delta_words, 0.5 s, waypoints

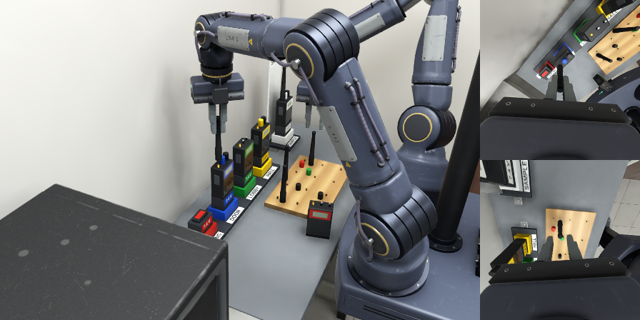R 219 610 1207, 0 100 0, 96 0 -28, 27. L -48 495 961, 0 100 0, 97 0 23, 10. Base. Camera 763, 0 52 86, 100 -1 0

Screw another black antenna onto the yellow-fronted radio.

R right 1 down 50 tipaway 0 L right 0 close 10 B500500500
